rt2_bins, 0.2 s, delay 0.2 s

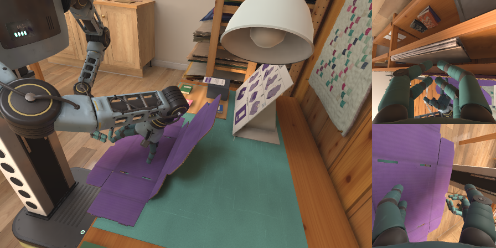R 396 -37 778, -56 -5 -83, -82 -10 56, 112, tips 19 -66 131, 19 66 131, -19 66 131, -19 -66 131. L 232 59 699, 70 -50 -52, 58 81 0, 7, tips 19 13 130, 19 -10 129, -19 -10 129, -19 10 129. Base. Camera 642 -495 1246, -14 79 -59, 97 22 7

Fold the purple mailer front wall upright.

0 128 128 128 128 129 129 0 128 128 128 128 128 128 128 128 128 128 128 128 128 128 128 128 128 128 223 128 128 128 128 128 128 128 128 128 128 128 128 128 128 128
